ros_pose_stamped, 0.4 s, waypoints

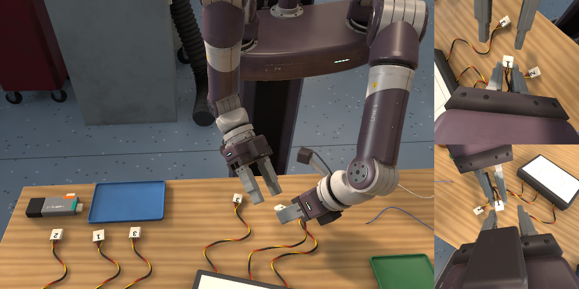R 401 -195 73, 80 23 -55, 42 -87 25, 46. L 446 -159 49, -35 -43 -83, -43 87 -26, 20. Camera 869 -406 707, -70 16 -69, 22 98 -1
right_pose: {position: {x: 0.4009, y: -0.1950, z: 0.0730}, orientation: {x: 0.844, y: 0.251, z: 0.475, w: 0.007}}
right_gripper: {position: 0.0461}
left_pose: {position: {x: 0.4458, y: -0.1589, z: 0.0489}, orientation: {x: 0.183, y: -0.940, z: 0.184, w: 0.221}}
left_gripper: {position: 0.0197}

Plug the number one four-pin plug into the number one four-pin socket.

right_pose: {position: {x: 0.3893, y: -0.3394, z: 0.0641}, orientation: {x: 0.899, y: 0.164, z: 0.407, w: 0.004}}
left_pose: {position: {x: 0.4461, y: -0.1593, z: 0.0487}, orientation: {x: 0.183, y: -0.940, z: 0.184, w: 0.220}}
left_gripper: {position: 0.0000}
